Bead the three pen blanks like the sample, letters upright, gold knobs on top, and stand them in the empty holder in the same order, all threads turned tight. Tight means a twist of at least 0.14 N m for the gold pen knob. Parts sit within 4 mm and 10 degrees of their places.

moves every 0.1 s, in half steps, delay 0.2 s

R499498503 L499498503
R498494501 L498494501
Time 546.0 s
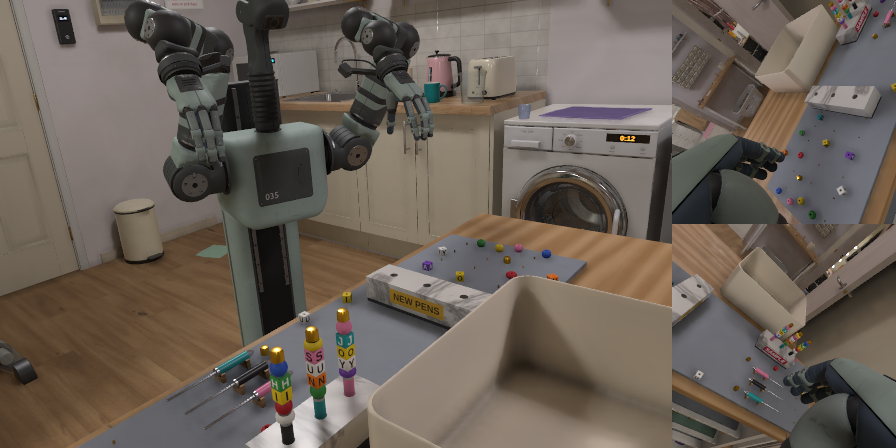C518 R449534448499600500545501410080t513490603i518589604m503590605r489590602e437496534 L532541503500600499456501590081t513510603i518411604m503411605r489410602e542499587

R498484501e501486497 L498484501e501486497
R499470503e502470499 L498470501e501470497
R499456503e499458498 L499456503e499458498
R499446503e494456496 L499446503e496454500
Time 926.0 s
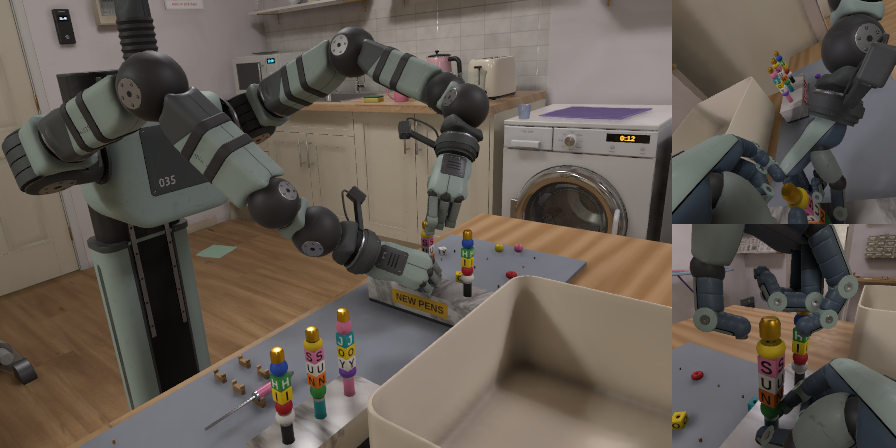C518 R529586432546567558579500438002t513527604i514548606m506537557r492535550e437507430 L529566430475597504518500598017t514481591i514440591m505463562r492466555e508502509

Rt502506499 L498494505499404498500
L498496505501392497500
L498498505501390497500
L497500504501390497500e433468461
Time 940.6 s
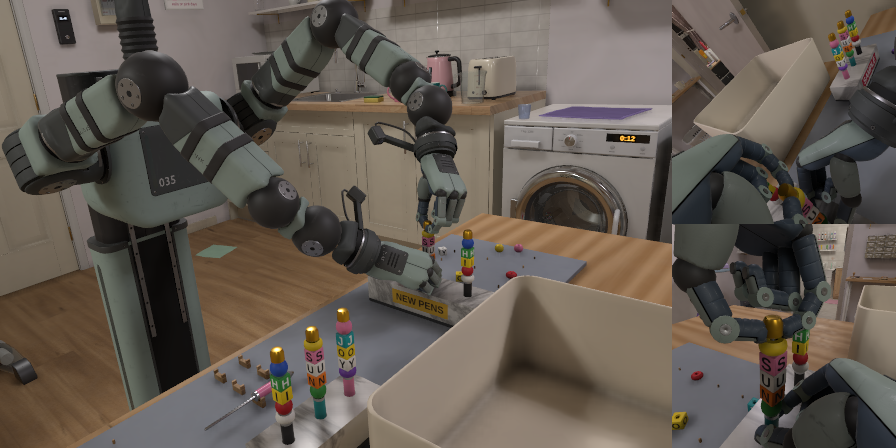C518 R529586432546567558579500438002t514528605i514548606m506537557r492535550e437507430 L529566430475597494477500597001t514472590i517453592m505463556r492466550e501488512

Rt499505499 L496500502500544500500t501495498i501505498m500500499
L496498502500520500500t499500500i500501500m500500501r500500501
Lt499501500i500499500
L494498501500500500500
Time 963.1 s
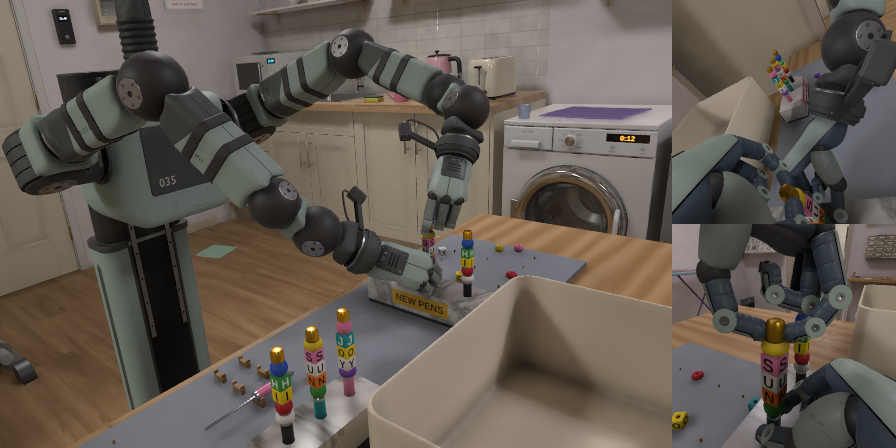C518 R529586432546567558579500438001t514528605i514548606m505537557r492534551e437507430 L529567430475597505520500598003t515474590i518453592m505463555r492466550e508503508

Lt499505500i500494499
Lt499509500i499490500m500500503r500500502
Lt499510501i498490500m500500505r500500504
Lt500504500m500500505
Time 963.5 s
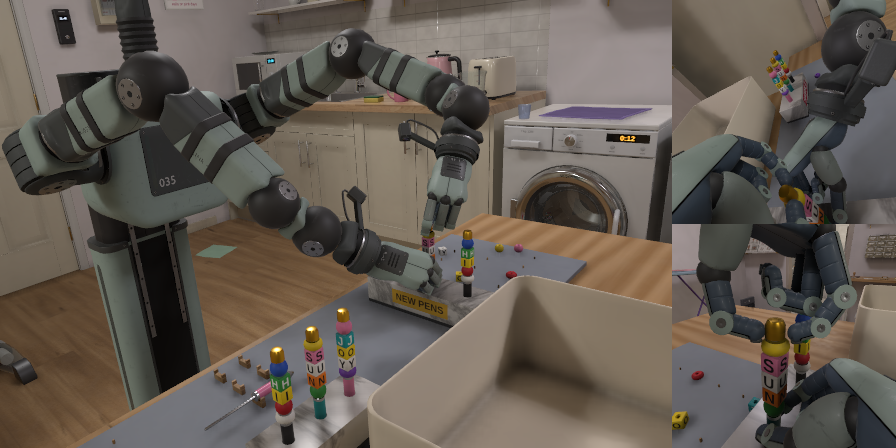C518 R529586432546567558579500438001t514528605i514548606m505537557r492534551e437507430 L529567430475597505519500598008t515477590i518448592m505463556r492466551e508503508

Lt500499500i498497500r500500503
Li498499499m500500502
Li498500499
L498496501
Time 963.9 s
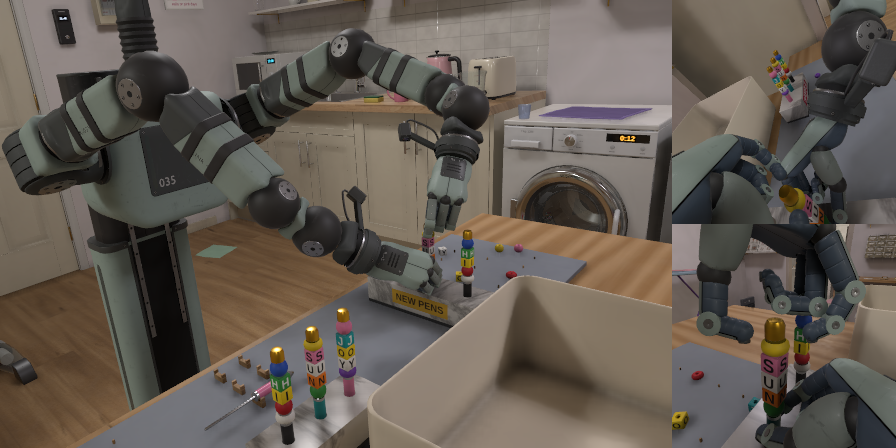C518 R529586432546567558579500438001t514528605i514548606m505537557r492534551e437507430 L529567430475597505519500598018t514482591i516440592m505463561r492466555e508503508

L498494501500488500500
L496494502500466500500
L496494502500438500500
L497494504502412499500
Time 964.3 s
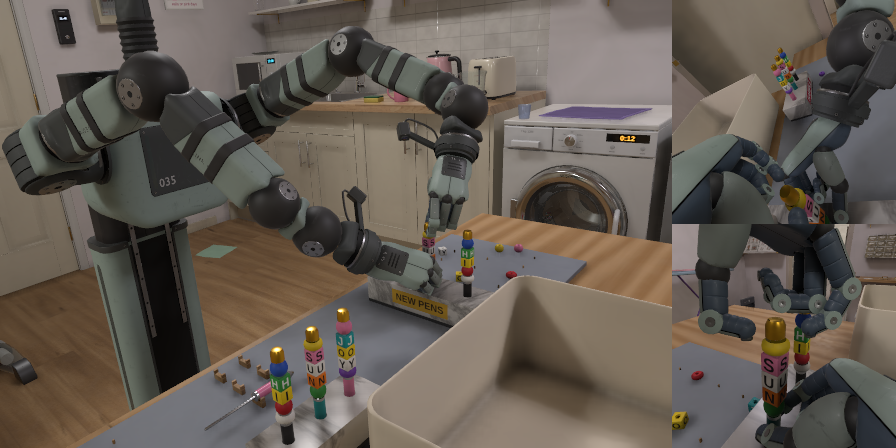C518 R529587432546567558579500438001t514528605i514548606m505537557r492534551e437507430 L530566430474597503513500599017t514481591i514440591m505464562r492466555e508502508

L498496505501396497500
L498498505501392497500
L497500504501392497500
L497498504501390497500
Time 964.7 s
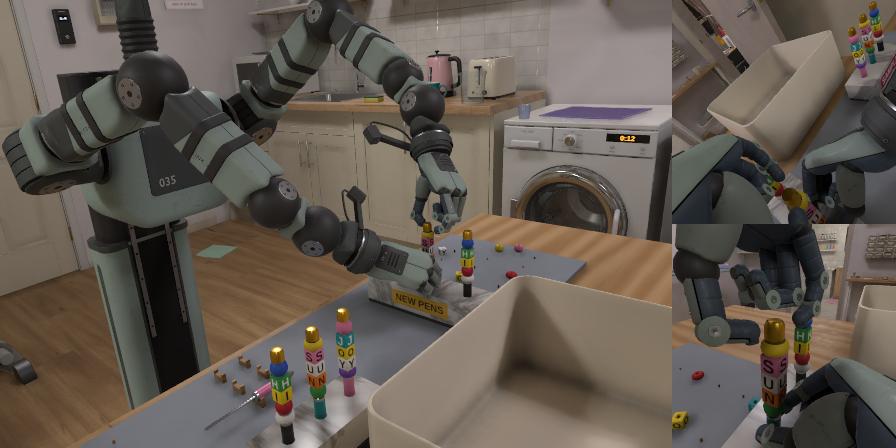C518 R529586432546567558579500438001t514528605i514548606m505537557r492534551e437507430 L530566430477597487449500586017t514481591i514440591m505464562r492466555e498486512

L496498502501390497500
L494500501501390497500
L494502501499402498500t500497500i500503500
Rt500506498i500495498 L493504499500422500500t500498500i500502500
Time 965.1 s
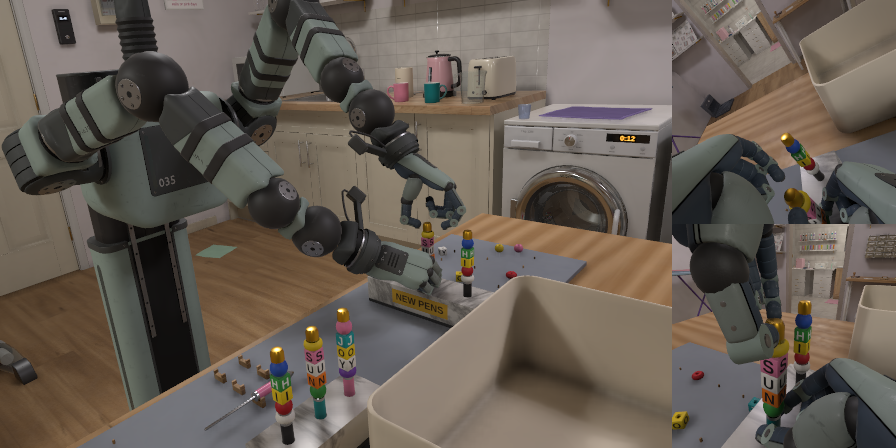C518 R529586432546567558579500438001t513528605i514548606m505537557r492534551e437507430 L530566430494597475403500524017t514481591i514440591m505464562r492466555e483480503

Rt500507498i501494498r500501499 L494506501500450500500t500499500i500501500
Rt500508498i501493498m500500499 Li500501500
Rt500508497i501492497m500500498r500501498 Lt500496499i501504499m500500499r500500499
Rt500509497i501491497 Lt500499500i500501500m500500501r500500501
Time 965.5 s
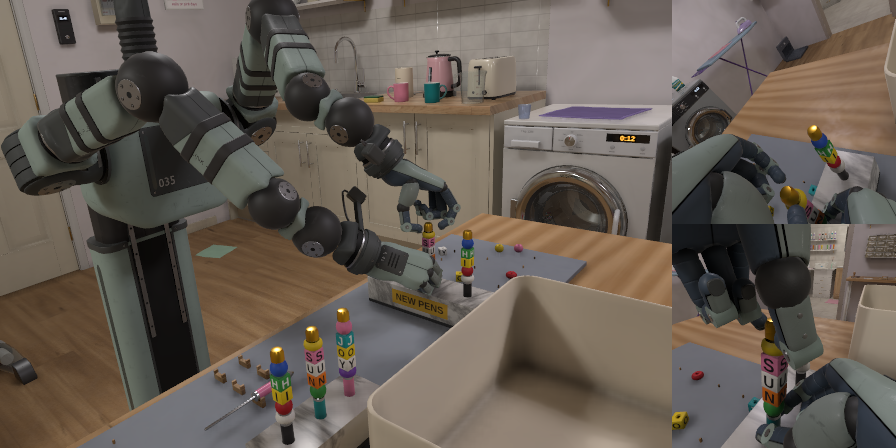C518 R529587432546567558579500438001t514529605i514548606m505537557r492535550e437507430 L530567431507596474403500475014t514480591i514442591m505464562r492466555e474486490

Rt500510497i501490496m500500498r500501498 Lt500499500i500501500m500500501r500500501
Rm500501498 Li500500501m500500501r500500501
L497498499t500497500i500504501
Rr500500499 Lt500496500
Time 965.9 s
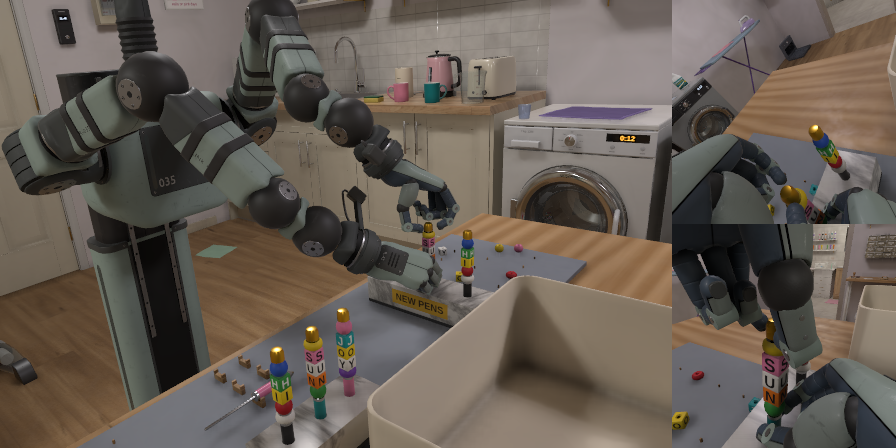C518 R529586432546567558579500438001t514529604i513547605m505537554r492536548e437507430 L530567431507596475403500475012t514478590i514444591m505464563r492466556e474486490

L496498500500498500500t500496500i500505500
Lt501497500i501505500
L498498501i501505500
Lt500498500i500505500
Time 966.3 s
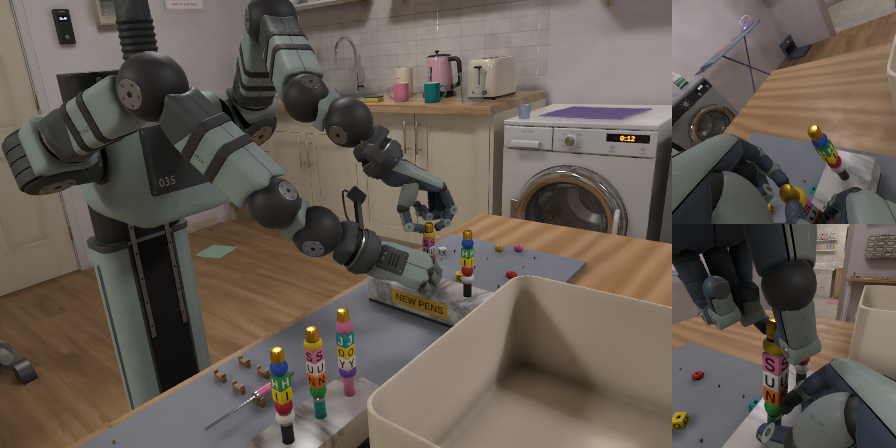C518 R529586432546567558579500438001t514529604i513548605m505538553r492536547e437507430 L530567430507597475403500474006t514475591i515448592m505464563r492466556e473487490

Lt500503500
Lt500498498i500503497m500500499r500500499
Lt501493496i502506495m500500497r500500497
Lt501489495i502508494
